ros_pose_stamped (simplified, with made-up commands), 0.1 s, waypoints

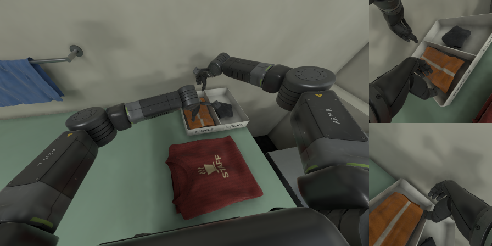R 709 -207 148, 10 2 -99, 98 18 10, 43, tips 15 18 124, 21 76 125, 4 76 125, -12 77 121, -28 79 109. L 514 -134 108, 0 0 -100, -92 40 0, 46, tips 15 -16 124, 21 -77 125, 4 -77 125, -13 -78 122, -28 -79 110. Base. Head -9 49. Camera 89 -13 582, 62 -10 -78, -15 -99 0
right_pose: {position: {x: 0.7091, y: -0.2066, z: 0.1480}, orientation: {x: 0.638, y: 0.769, z: 0.039, w: 0.033}}
right_gripper: {position: 0.0435}
right_thumb: {thumb_x: 0.0147, thumb_y: 0.0176, thumb_z: 0.1242}
right_index: {index_x: 0.0207, index_y: 0.0762, index_z: 0.1252}
right_middle: {middle_x: 0.0043, middle_y: 0.0761, middle_z: 0.1250}
right_ring: {ring_x: -0.0123, ring_y: 0.0767, ring_z: 0.1213}
right_little: {little_x: -0.0276, little_y: 0.0788, little_z: 0.1093}
left_pose: {position: {x: 0.5140, y: -0.1337, z: 0.1084}, orientation: {x: -0.548, y: 0.836, z: -0.001, w: 0.001}}
left_gripper: {position: 0.0457}
left_thumb: {thumb_x: 0.0149, thumb_y: -0.0165, thumb_z: 0.1244}
left_index: {index_x: 0.0211, index_y: -0.0771, index_z: 0.1252}
left_middle: {middle_x: 0.0041, middle_y: -0.0773, middle_z: 0.1252}
left_ring: {ring_x: -0.0126, ring_y: -0.0775, ring_z: 0.1215}
left_little: {little_x: -0.0278, little_y: -0.0791, little_z: 0.1096}
base: {forward: 0.0000, left: 0.0000, turn_left: 0.000}
head: {pan: -0.148, tilt: 0.849}

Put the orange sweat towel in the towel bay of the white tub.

right_pose: {position: {x: 0.7094, y: -0.2064, z: 0.1477}, orientation: {x: 0.638, y: 0.768, z: 0.038, w: 0.033}}
right_gripper: {position: 0.0446}
right_thumb: {thumb_x: 0.0145, thumb_y: 0.0174, thumb_z: 0.1244}
right_index: {index_x: 0.0207, index_y: 0.0763, index_z: 0.1252}
right_middle: {middle_x: 0.0043, middle_y: 0.0760, middle_z: 0.1251}
right_ring: {ring_x: -0.0123, ring_y: 0.0765, ring_z: 0.1213}
right_little: {little_x: -0.0278, little_y: 0.0784, little_z: 0.1095}
left_pose: {position: {x: 0.5352, y: -0.1753, z: 0.0500}, orientation: {x: -0.590, y: 0.807, z: -0.009, w: 0.010}}
left_thumb: {thumb_x: 0.0150, thumb_y: -0.0162, thumb_z: 0.1244}
left_index: {index_x: 0.0210, index_y: -0.0764, index_z: 0.1252}
left_middle: {middle_x: 0.0041, middle_y: -0.0766, middle_z: 0.1251}
left_ring: {ring_x: -0.0125, ring_y: -0.0771, ring_z: 0.1215}
left_little: {little_x: -0.0277, little_y: -0.0790, little_z: 0.1095}
base: {forward: 0.0002, left: -0.0003, turn_left: 0.000}
head: {pan: -0.133, tilt: 0.852}
